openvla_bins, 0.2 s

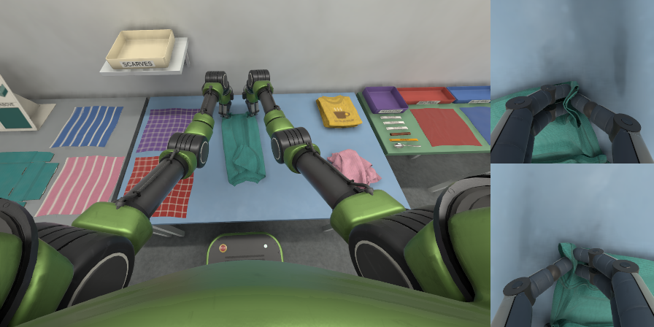R 34 -274 928, 4 54 84, 43 75 -51, 0, tips 0 -8 142, 12 9 144, -12 9 145. L -100 -264 923, -3 56 83, 34 -77 54, 0, tips 0 7 142, 12 -9 145, -12 -8 144. Base. Camera 1464, 0 -47 -88

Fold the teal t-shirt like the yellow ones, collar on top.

128 128 128 128 128 128 0 128 128 128 128 127 128 128 127 128 128 128 127 128 128 128 0 128 128 128 128 128 128 128 128 128 128 128 128
